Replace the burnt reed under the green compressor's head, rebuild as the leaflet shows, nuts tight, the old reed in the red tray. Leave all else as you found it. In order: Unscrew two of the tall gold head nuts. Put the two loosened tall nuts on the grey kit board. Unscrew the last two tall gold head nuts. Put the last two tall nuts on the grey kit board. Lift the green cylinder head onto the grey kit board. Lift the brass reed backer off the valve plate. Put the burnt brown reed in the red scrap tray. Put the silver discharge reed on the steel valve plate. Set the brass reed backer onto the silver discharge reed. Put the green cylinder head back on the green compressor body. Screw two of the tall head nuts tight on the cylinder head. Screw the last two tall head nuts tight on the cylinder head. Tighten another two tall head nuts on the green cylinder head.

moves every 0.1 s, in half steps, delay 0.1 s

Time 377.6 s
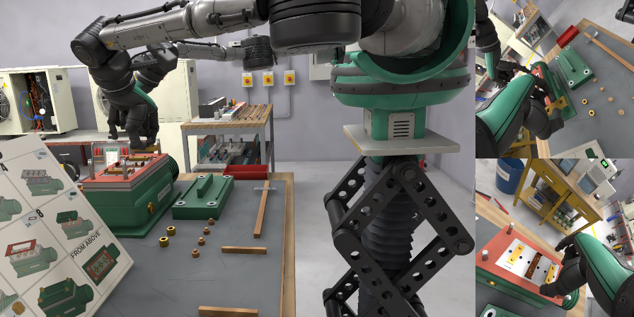C516 R432539454501600500401501515052t515501625i515592626m506544574r490540566l478539559e516495512 L453540407492600501486500401006t518468607i519440609m507455562r490458556l478459551e522488342

R491538491
R496520501
hold
hold
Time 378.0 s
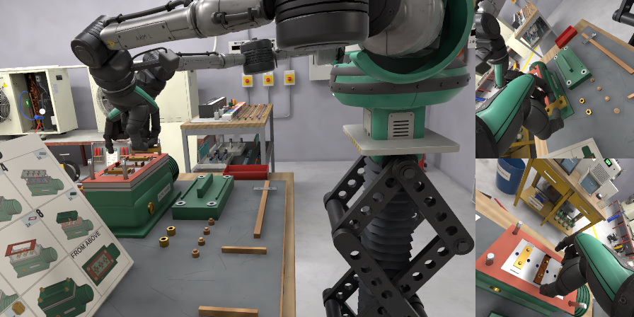C516 R429548451500600500401500515052t515501625i515592626m506544574r490540566l478539559e516498506 L454540404493600501485500401006t518468607i519440609m507455562r490458556l478459551e524488341

hold
R502508498
R502518498
R502526498
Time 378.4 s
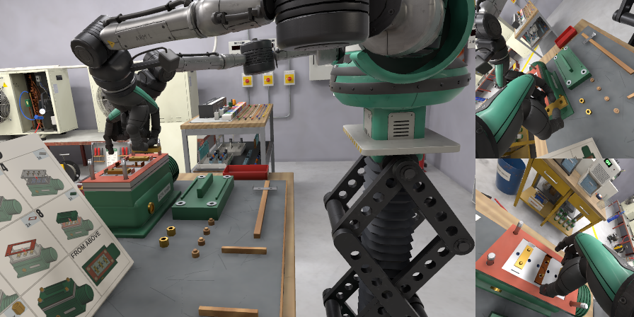C516 R429548450500600500401500515052t515501625i515592626m506544574r490540566l478539559e516498506 L454540404493600501486500401006t518468607i519440609m507455562r490458556l478459551e524488341

R500528498
R502526498
R502522498
hold
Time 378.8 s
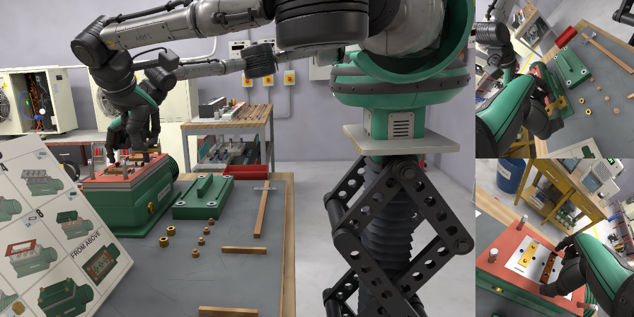C516 R429554450500600500401500515052t515501625i515592626m506544574r490540566l478539559e516501505 L454540404493600501486500401006t518468607i519440609m507455562r490458556l478459551e524488341

hold
R500498502
hold
hold
hold
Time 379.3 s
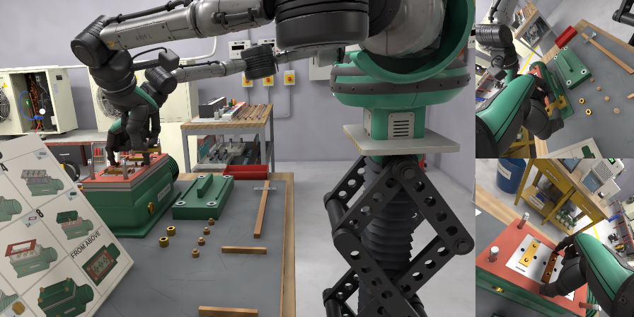C516 R429555450500600500401500515052t515501625i515592626m506544574r490540566l478539559e517502505 L454540404493600501485500401006t518468607i519440609m507455562r490458556l478459551e524488341

R500500500
hold
R500502500
R502502500
R502502500t500504500i500496500
Rt500510500i500490500
Rt500502500i500497500
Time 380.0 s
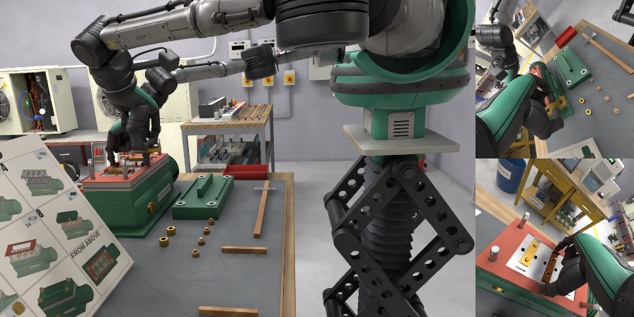C516 R429556450500600500401500515050t515503625i515592626m506544574r490540566l478539559e517502505 L454540404493600501485500401006t518468607i519440609m507455562r490458556l478459551e524488341

Rt500507500i500492500m500500497r500500498l501500498
Rt501507500i501492500r500500497
Rt501509500m500500497l501501497
Rt500509500i501491500m500500497r500500497
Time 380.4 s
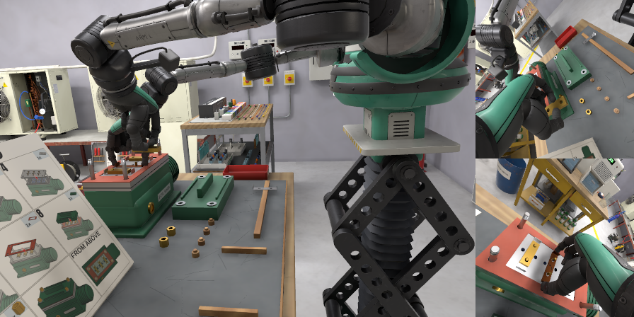C516 R429556450500600500401500515044t515506625i515588625m506544572r490540564l479539558e517502505 L454540404493600501485500401006t518468607i519440609m507455562r490458556l478459551e524488341

Rm500500497r500500497l501500498
R500502500m500500497l500500498
Rm500500497r500500497l500500498
hold
Rm500500497r500501497l500501498
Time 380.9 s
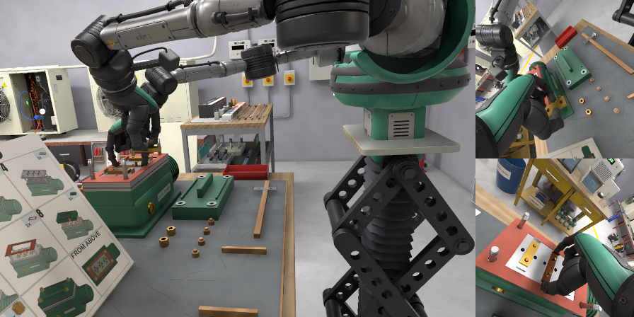C516 R429556450500600500401500515044t515507625i515587625m506544567r490540560l479540554e517502505 L454540404493600501486500401006t518468607i519440609m507455562r490458556l478459551e524488341

hold
R500500500m500500497l500501498
R500496500m500501498r499501498l500501498
R500490500
R500484500
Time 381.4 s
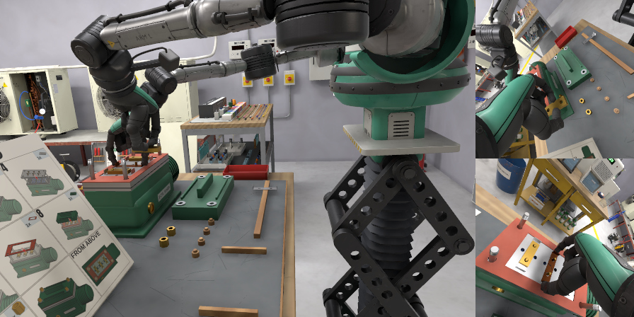C516 R429555450500600500401500515044t515507625i515587625m506545564r490542557l478541551e517502505 L454540404493600501486500401006t518468607i519440609m507455562r490458556l478459551e524488341

R502478500
R502472500
R500472500
R500476500
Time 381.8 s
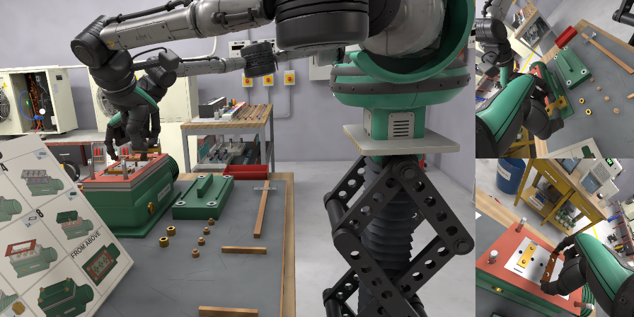C516 R429551450500600500401500515044t515507625i515587625m506545563r490542556l478542551e516500506 L454540404493600501486500401006t518468607i519440609m507455562r490458556l478459551e524488341

R500482500
hold
hold
hold
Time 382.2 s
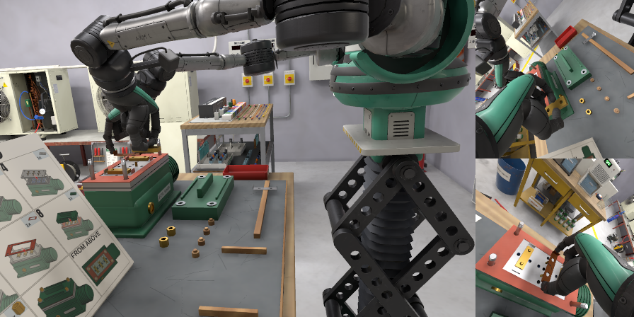C516 R429548450500600500401500515044t515507625i515587625m506545563r490542556l478542551e516499506 L454540404493600501486500401006t518468607i519440609m507455562r490458556l478459551e524488341

R504488501
R511472504
R525452517
R543442530t501509500i500491500m500500499r500501500
R564456549e511482591
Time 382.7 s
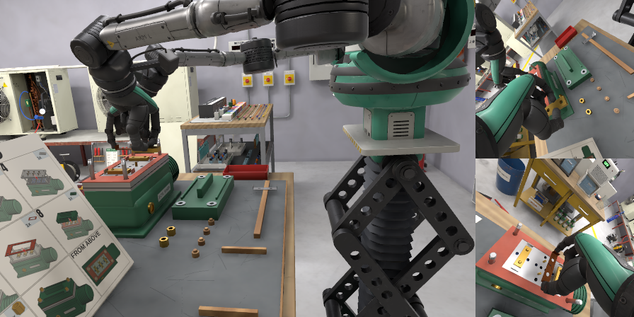C516 R431543451500600500401500515044t515507625i515587625m506545563r490542556l478542551e516497510 L454540404493600501485500401006t518468607i519440609m507455562r490458556l478459551e524488341

R578482565
R586502576
R588508578
R588512578
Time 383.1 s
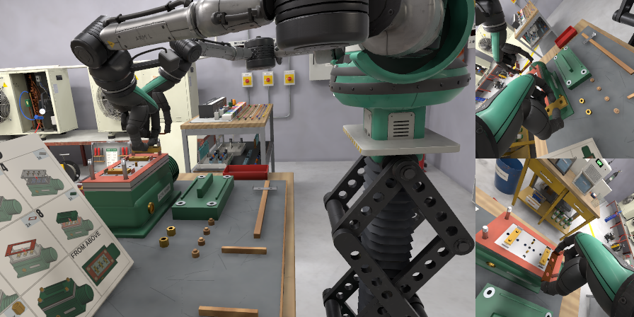C516 R446537463499600500401499515044t515507625i515587625m506545562r490542556l478542551e520496530 L454540404493600501485500401006t518468607i519440609m507455562r490458556l478459551e524488341

R586518578e554506593
R582526579
R581534581
R576542580
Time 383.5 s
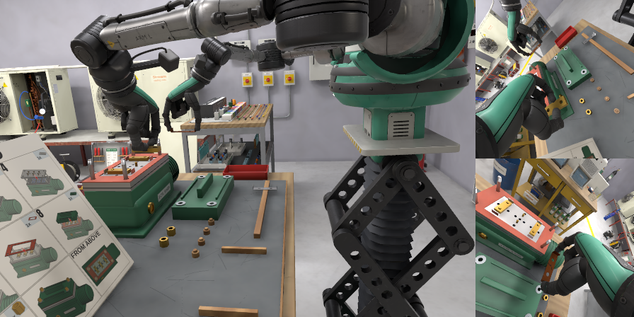C516 R463541478498600500401498515044t515507625i515587625m506545562r490543556l478542551e531498550 L454540404493600501486500401006t518468607i519440609m507455562r490458556l478459551e524488341

R570550579
R566556579
R564558578
R564560578e590502549
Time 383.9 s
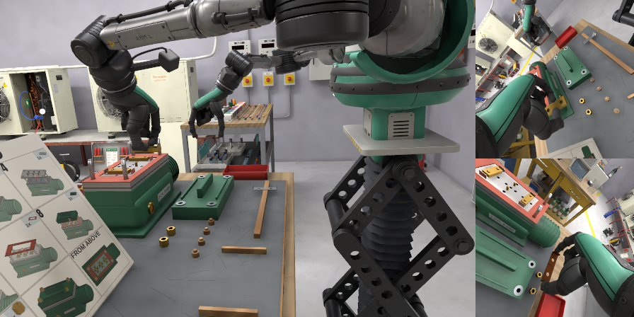C516 R477550495499600500401499515044t515507625i515587625m506545562r490543556l478542551e548501564 L454540404493600501485500401006t518468607i519440609m507455562r490458556l478459551e524488341

R564560576500500498500e594494545
R564560576
R563560574500500498500
R560564564
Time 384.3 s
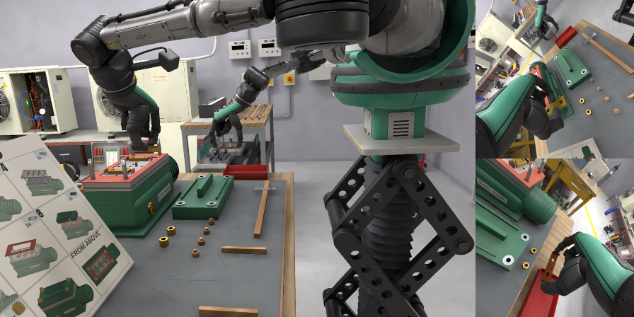C516 R488561508499600500401499515044t515507625i515587625m506545562r490543556l478542551e567501574 L454540404493600501486500401006t518468607i519440609m507455562r490458556l478459551e524488341

R554562549
R541548530
R527530516
R511514506
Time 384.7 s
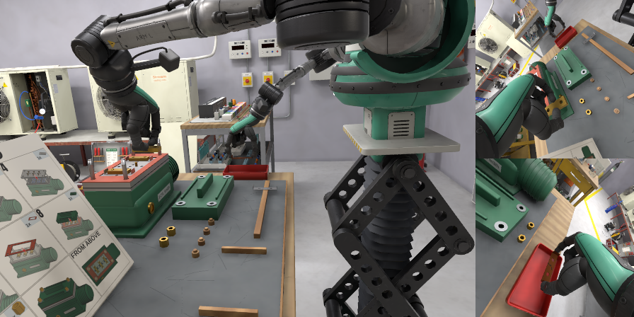C516 R500575521500600500401500515044t515507625i515587625m506545562r490543556l478542551e581500577 L454540404493600501486500401006t518468607i519440609m507455562r490458556l478459551e524488341

R504506501
hold
hold
R498506500
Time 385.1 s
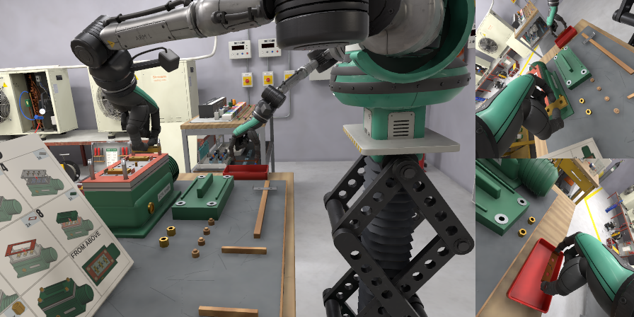C516 R502577522500600500401500515044t515507625i515587625m506545562r490543556l478542551e582500577 L454540404493600501486500401006t518468607i519440609m507455562r490458556l478459551e524488341

R498518500
R500536500500498500500
R500546500
R500542500
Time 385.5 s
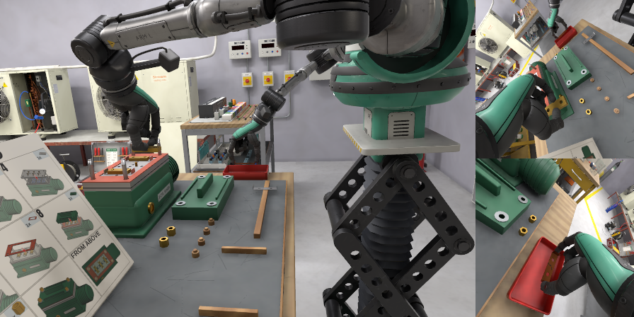C516 R501580522500600500401500514044t515507625i515587625m506545562r490543556l478542551e581501577 L454540404493600501485500401006t518468607i519440609m507455562r490458556l478459551e524488341

R500532500
R500524502
R500518500
R500510500 Lt501491495i501510495r500499499l500499500
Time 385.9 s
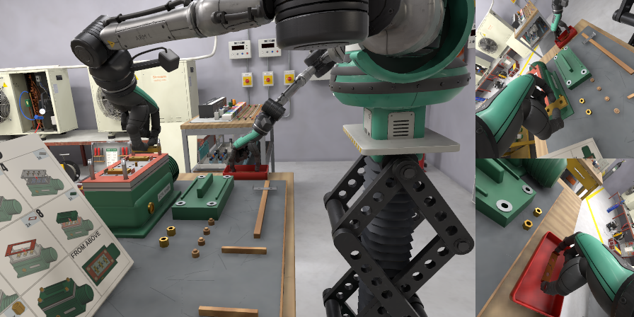C516 R501588522500600500401500514044t515507625i515587625m506545562r490543556l478542551e579504576 L454540404493600501485500401006t518468607i519440609m507455562r490458556l478459551e524488341

hold
hold
hold
Rt500504500i501495500
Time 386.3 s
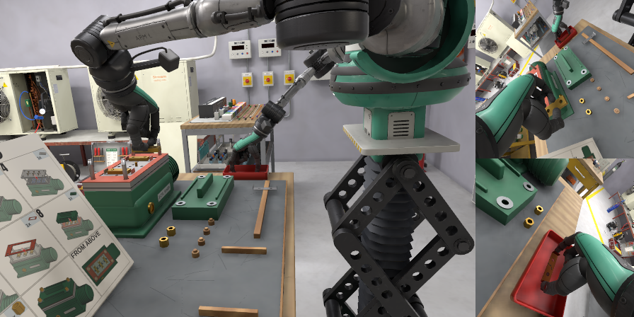C516 R501589522500600500401500514044t515507625i515587625m506545562r490543556l478542551e578505576 L454540404493600501486500401006t519468607i518440609m507455562r490457556l478458551e524488341

Rt501500500i500499500
Rt500499500i500501500
Rt500499500i500502500
Rt500498500i500502500
Rt500497500i500503500
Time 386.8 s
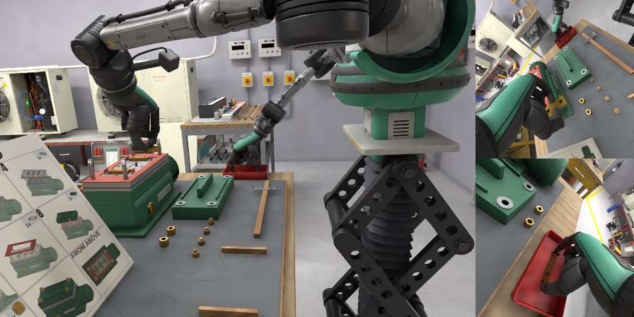C516 R501589522500600500401500514047t516505625i515589625m506545562r490543556l478542551e578505576 L454540404493600501486500401006t519468607i518440609m507455562r490457556l478458551e524488341

Rt500497500i500504500m500500501
Ri500503500m500499505r500498503l500499501
Ri500501500m500498507r500498506l501498505
Rt499499500m500498508r500499505l500498504
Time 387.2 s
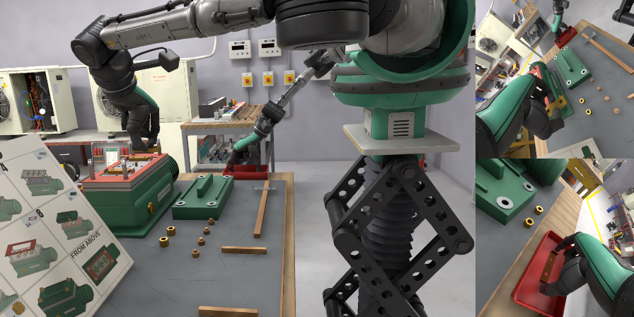C516 R501589522500600500401500514051t516502625i515593625m506545564r490542557l478542551e578505576 L454540404493600501486500401006t519468607i518440609m507455562r490457556l478458551e524488341

R500492500m500500506r500500503l501498504
R500480500t500499500m500501505r500500502l501498503
R501460496r500500502l501499503
R503436490r500500502
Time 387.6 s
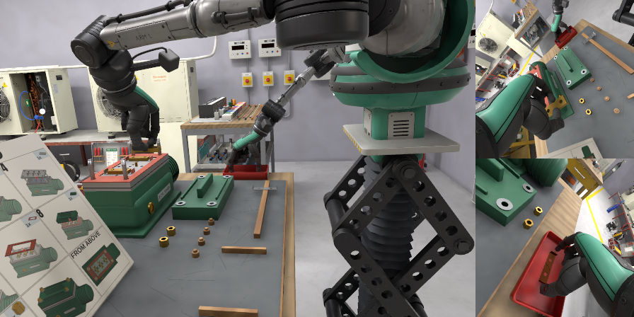C516 R501588522500600500401500514052t515501625i515593625m506543573r490541562l479539556e579504576 L454540404493600501485500401006t519468607i518440609m507455562r490457556l478458551e524488341

R511436464r500500502
R522462428r500500502l500501501e467508495
R532490400r500500502e437530483
R532500390l500501501e423546473
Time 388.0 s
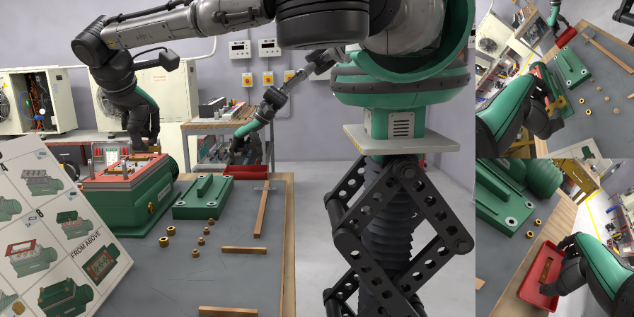C516 R503577515500600500401500514052t515501625i515593625m506544574r490541565l479538558e578502576 L454540404493600501486500401006t519468607i518440609m507455562r490457556l478458551e524488341

R532500390e418550464
R532502390
R533502394
R530502403
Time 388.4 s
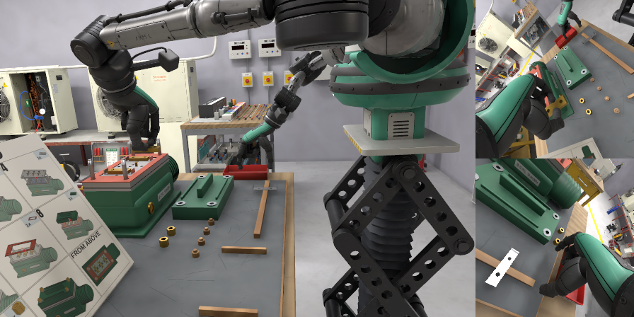C516 R510577492500600500401500514052t515501625i515593625m506544574r490541566l479539559e562512569 L454540404493600501486500401006t519468607i518440609m507455562r490457556l478458551e524488341

R525500422e439544442
R516500445e457528456
R510500470
R504500489
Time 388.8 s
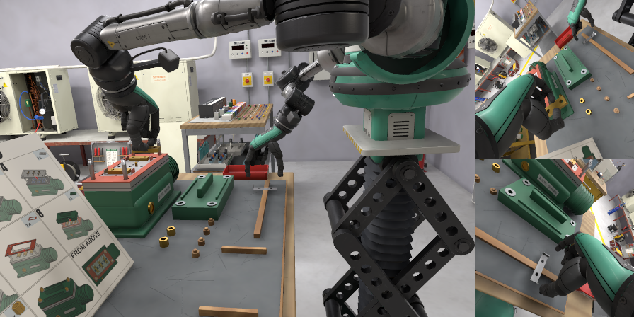C516 R515577476500600500401500514052t515501625i515593625m506544574r490541566l479539559e549522558 L454540404493600501485500401006t519468607i518440609m507455562r490457556l478458551e524488341

hold
hold
R498510500500502500500 Lt499491495
R496520501
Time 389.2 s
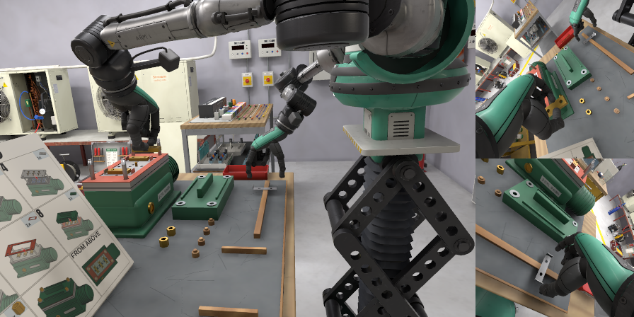C516 R516577474500600500401500514052t515501625i515593625m506544574r490541566l479539559e548523556 L454540404493600501485500401006t519468607i518440609m507455562r490457556l478458551e524488341

R498526500500502500500
R498528500
R500526500
R500520500
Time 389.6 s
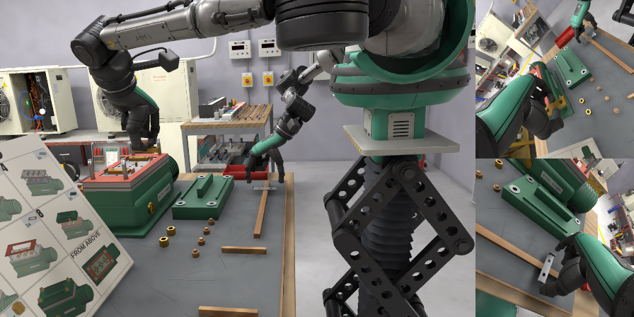C516 R515582474500600500401500516052t515501625i515593625m506544574r490541566l479539559e549524556 L454540404493600501486500401006t518468607i518440609m507455562r490457556l478458551e524488341

R500512500
hold
hold
Rt499502500i500497500
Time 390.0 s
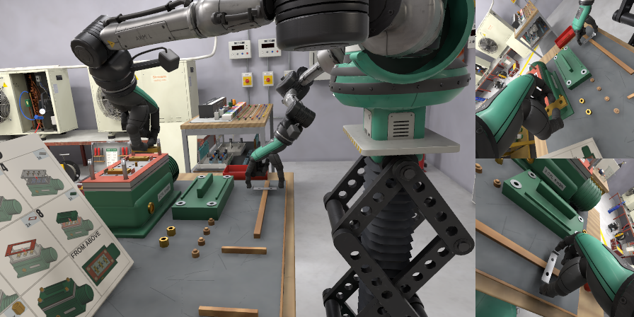C516 R515585474500600500401500516052t515501625i515593625m506544574r490541566l479539559e549526555 L454540404493600501486500401006t518468607i518440609m507455562r490457556l478458551e524488341

Rt499508500i500491500
R500498500t500501500i500498500
Rt501506500i501494500m500500499r500500499l500500499
Rt501508500i501492500m500500497r500500497l500500497
Rt500509500l501500497
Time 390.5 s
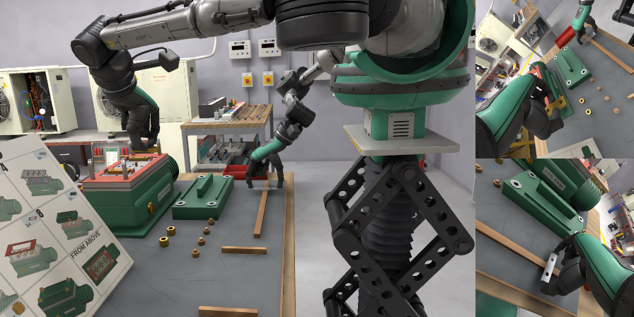C516 R515585474500600500401500516047t515504625i515588625m506544574r490541566l479539559e549525555 L454540404493600501486500401006t518468607i518440609m507455562r490457556l478458551e524488341

Rt500510500i500491500m500500497r500500497
Rm500500497r500500497l501501498
Rm500500497l500500498
R500494500m500500497r500500497l500500498
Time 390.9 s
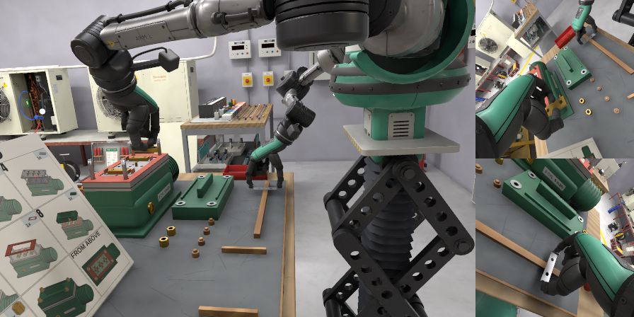C516 R515585474500600500401500516044t515506625i515587625m506544570r490541562l479540556e549525555 L454540404493600501486500401006t518468607i518440609m507455562r490457556l478458551e524488341

R500490500i501491500m500500497r500500497l500500498
R500482500
R500478500m500500497r500501497l500501498
R500476500e494488503
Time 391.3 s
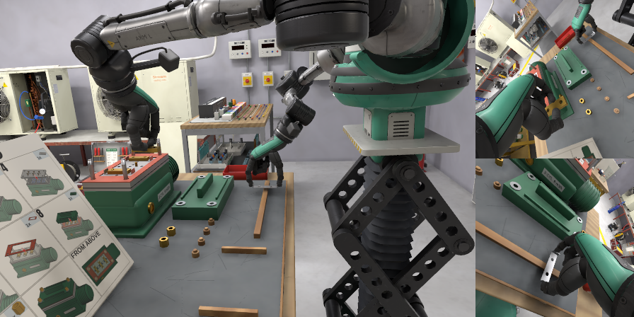C516 R515583474500600500401500516044t515506625i515587625m506544566r490540559l479540553e549525556 L454540404493600501486500401006t518468607i518440609m507455562r490457556l478458551e524488341

R500478500m500500497l500501498e492488503
R500486500
Rm500501498r499501499l500501499
R500498500
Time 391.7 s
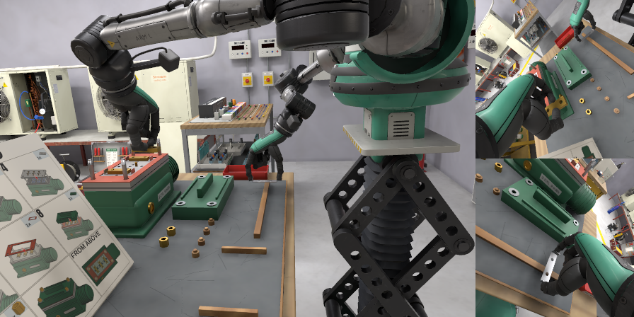C516 R515579474500600500401500516044t515506625i515587625m506544563r490541557l478541551e548523556 L454540404493600501486500401006t518468607i518440609m507455562r490457556l478458551e524488341

hold
R500498500
R492492497
R476480491
R455462484
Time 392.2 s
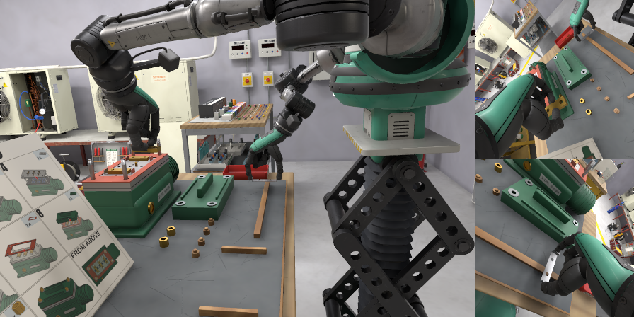C516 R514579474500600500401500516045t515506625i515587625m506545562r490542556l478542551e548523556 L454540404493600501485500401006t518468607i518440609m507455562r490457556l478458551e524488341

R436446477
R423434469e451474467
R414430466500502498500e446470460
R412430462e447472453
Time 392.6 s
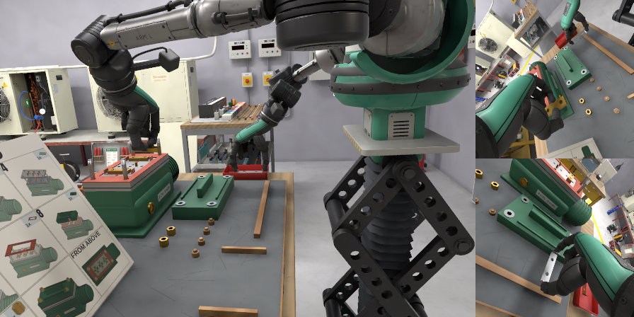C516 R503569470500600500401500516045t515506625i515587625m506545562r490542556l478542551e541520551 L454540404493600501486500401006t518468607i518440609m507455562r490457556l478458551e524488341

R411430461500500500500e450474451
R413430460e452470446
R413430460502500500500e453464444
R413432460e455460442
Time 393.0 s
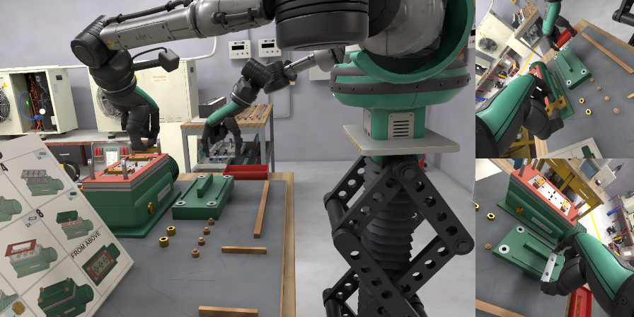C516 R485555462501600500401501516045t515506625i515587625m506545562r490542556l478542551e530514541 L454540404493600501486500401006t518468607i518440609m507455562r490457556l478458551e524488341

R411432461
R406440465
R399448470
R392464478500500502500
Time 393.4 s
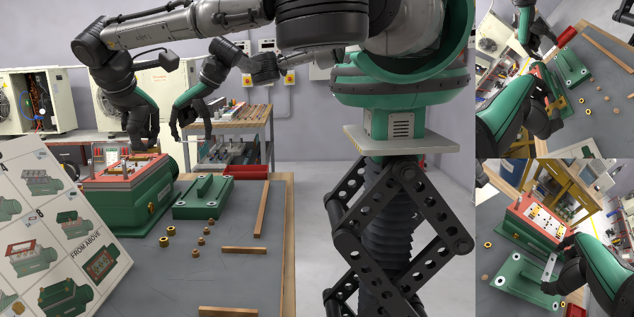C516 R467541454503600501401502516045t515506625i515587625m506545562r490542556l478542551e522506529 L454540404493600501485500401006t518468607i518440609m507455562r490457556l478458551e524488341

R387478486
R384496493
R385510499500500502500e487478427
R405536500e492486432
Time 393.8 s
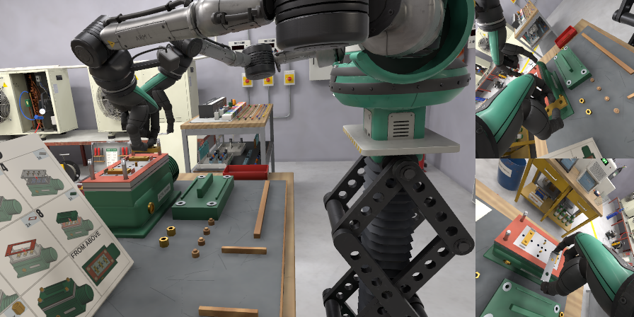C516 R444536450503600501401503516045t515506625i515587625m506545562r490542556l478542551e517501515 L454540404493600501486500401006t518468607i518440609m507455562r490457556l478458551e524488341

R430554502e496492448
R462558502e498496470
R484544504e497496490
R498524502
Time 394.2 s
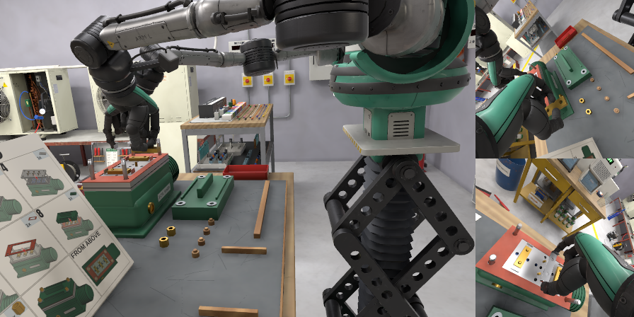C516 R430545450504600501401504516045t515506625i515587625m506545562r490542556l478542551e516498503 L454540404493600501485500401006t518468607i518440609m507455562r490457556l478458551e524488341

hold
Rt502509500i500491500r500501499
hold
R500500500500502500500
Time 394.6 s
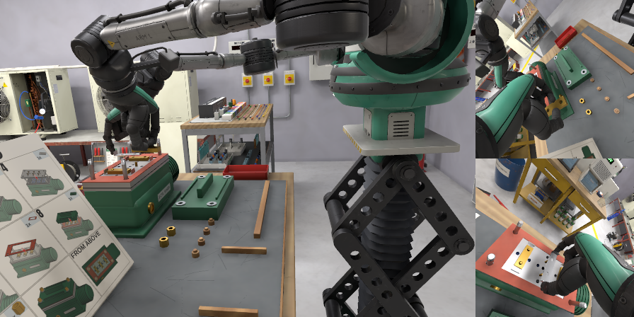C516 R429548450503600501401502516045t515506625i515587625m506545562r490542556l478542551e516498504 L454540404493600501485500401006t518468607i518440609m507455562r490457556l478458551e524488341

R500502500
R500504500502502500500
R500510500
R500516500t499509500
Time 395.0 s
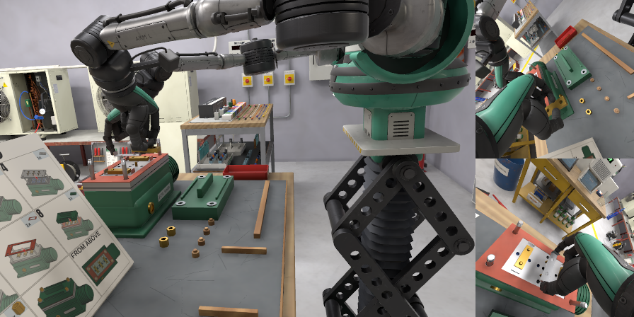C516 R429549450503600502402502517045t516506625i515587625m506545562r490543556l478542551e516498503 L454540404493600501486500401006t518468607i518440609m507455562r490457556l478458551e524488341

R500520500
R500518500
R500518500
R500518502
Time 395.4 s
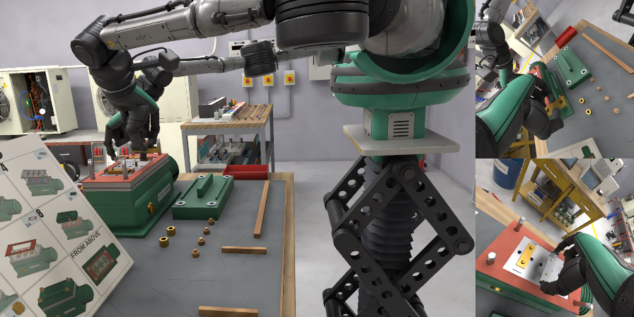C516 R429552450503600502402502517045t515506625i515587625m506545562r490543556l478542551e516500502 L454540404493600501486500401006t518468607i518440609m507455562r490457556l478458551e524488341

R502518502
R502512500
R500506500
hold
